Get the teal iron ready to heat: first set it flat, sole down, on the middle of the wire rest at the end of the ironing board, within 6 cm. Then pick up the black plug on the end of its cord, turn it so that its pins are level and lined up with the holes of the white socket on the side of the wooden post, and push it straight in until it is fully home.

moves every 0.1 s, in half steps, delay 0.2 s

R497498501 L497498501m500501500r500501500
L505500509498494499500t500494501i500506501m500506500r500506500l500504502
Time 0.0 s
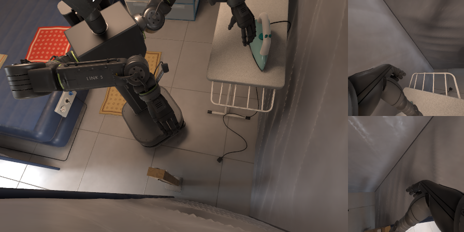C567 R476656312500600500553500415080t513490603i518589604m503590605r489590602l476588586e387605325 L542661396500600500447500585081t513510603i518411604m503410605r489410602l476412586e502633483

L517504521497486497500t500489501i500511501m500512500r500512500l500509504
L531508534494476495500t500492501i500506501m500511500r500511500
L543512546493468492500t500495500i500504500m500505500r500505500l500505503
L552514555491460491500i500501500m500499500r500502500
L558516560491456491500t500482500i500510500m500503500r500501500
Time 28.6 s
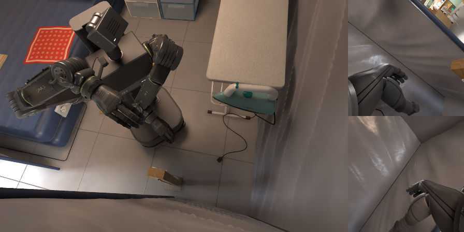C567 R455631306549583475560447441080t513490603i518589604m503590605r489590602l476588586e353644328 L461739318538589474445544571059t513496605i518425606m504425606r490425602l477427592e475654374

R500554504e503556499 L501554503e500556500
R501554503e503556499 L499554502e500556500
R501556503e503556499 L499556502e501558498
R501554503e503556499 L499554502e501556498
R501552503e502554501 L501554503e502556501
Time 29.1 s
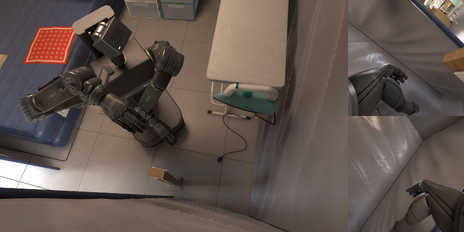C567 R455642306549583475560447441080t513490603i518589604m503590605r489590602l476588586e353655328 L461750318538589474445544571059t513496605i518425606m504425606r490425602l477427592e475665374

R500554504e503556499 L501554503e502556501
R500554504e501556498 L501554503e502556501
R500552504e501556498 L499552502e502554501
R499546502e504552502 L499546502e502550505
R499536502e507546503 L499536502e501544507
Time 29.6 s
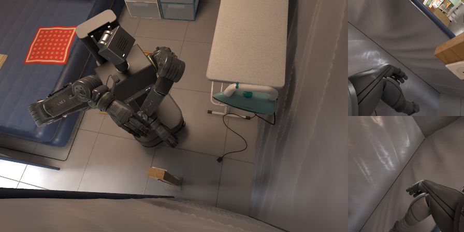C567 R455653306549583475560447441080t513490603i518589604m503590605r489590602l476588586e353666328 L462761318538589474445544571059t513496605i518425606m504425606r490425602l477427592e475677374

R501526503e505534503 L501526503e501530507
Le501518503
hold
hold
hold
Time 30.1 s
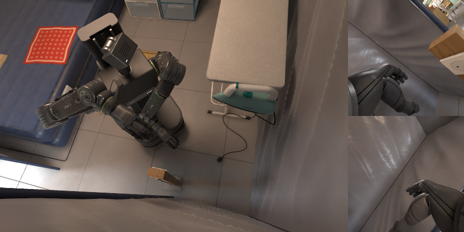C567 R455659306549583475560447441080t513490603i518589604m503590605r489590602l476588586e354673329 L462766318538589474445544571059t513496605i518425606m504425606r490425602l477427592e475683375

R499502502 L499502502
R499506502e501508498 L499506502e501508498
R499514502e501516498 L499514502e500516500
R501524503e503528499 L499524502e502528501
R501536503e503538499 L501536503e502538501
R500546504e501548498 L502546501e502548501
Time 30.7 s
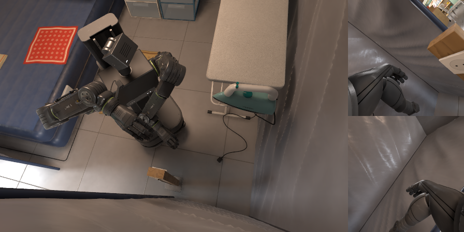C567 R455661306549583475560447441080t513490603i518589604m503590605r489590602l476588586e354675329 L461768318538589474445544571059t513496605i518425606m504425606r490425602l477427592e475685375

R500556504e499554497 L502556501e501556498
R499564502e497558497 L499564502e499562493
R499566502e495558496 L499566502e500564491
R499562502e497556497 L499562502e501560494
R500556504e501554498 L499556502e501556498
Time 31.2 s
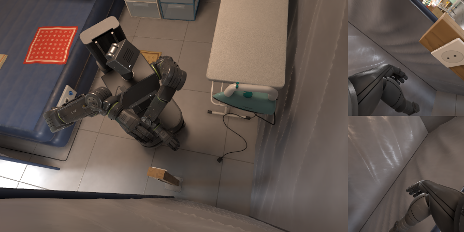C567 R455672306549583475560447441080t513490603i518589604m503590605r489590602l476588586e353685329 L461780318538589474445544571059t513496605i518425606m504425606r490425602l477427592e475696374

R501554503e503554499 L499554502e500556500
R501554503e503556499 L501554503e500556500
R501552503e503556499 L501552503e502554501
R501554503e501556498 L501554503e500556500
R500552504e503554499 L499552502e500554500
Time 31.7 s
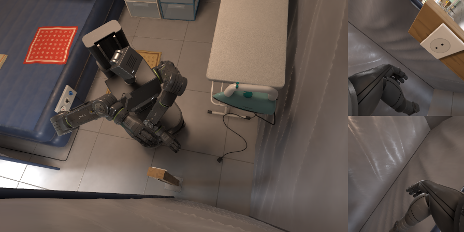C567 R455684306549583475560447441080t513490603i518589604m503590605r489590602l476588586e353697328 L462792318538589474445544571059t513496605i518425606m504425606r490425602l477427592e475707374

R501552503e502554501 L500552500e500554500
R499552502e500554500 L500554500e500556500
R499552502e503556499 L500552500e502556501
R499554502e501558498 L499556502e503558499
R501556503e501558498 L499556502e501558498
